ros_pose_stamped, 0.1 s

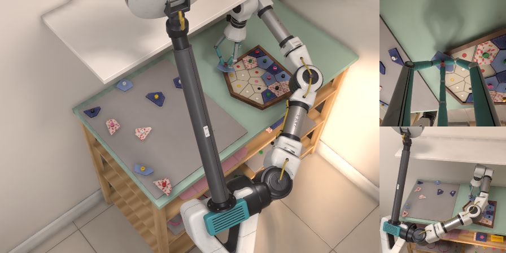R 752 -356 61, -1 17 -98, -66 -74 -13, 10, tips 0 -12 199, 10 6 199, -10 6 199. Base. Camera -341 362 1445, 52 -26 -81, -45 -89 0
pose: {position: {x: 0.7521, y: -0.3562, z: 0.0608}, orientation: {x: -0.932, y: 0.352, z: 0.034, w: 0.080}}
gripper: {position: 0.0105}
thumb: {thumb_x: 0.0000, thumb_y: -0.0116, thumb_z: 0.1988}
index: {index_x: 0.0100, index_y: 0.0059, index_z: 0.1990}
middle: {middle_x: -0.0102, middle_y: 0.0058, middle_z: 0.1994}
base: {forward: 0.0000, left: 0.0000, turn_left: 0.000}

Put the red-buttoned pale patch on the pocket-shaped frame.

pose: {position: {x: 0.7157, y: -0.4255, z: 0.0589}, orientation: {x: -0.983, y: 0.159, z: 0.051, w: 0.070}}
gripper: {position: 0.0000}
thumb: {thumb_x: 0.0000, thumb_y: -0.0053, thumb_z: 0.1969}
index: {index_x: 0.0024, index_y: 0.0012, index_z: 0.1960}
middle: {middle_x: -0.0009, middle_y: 0.0002, middle_z: 0.1958}
base: {forward: 0.0000, left: -0.0002, turn_left: 0.000}
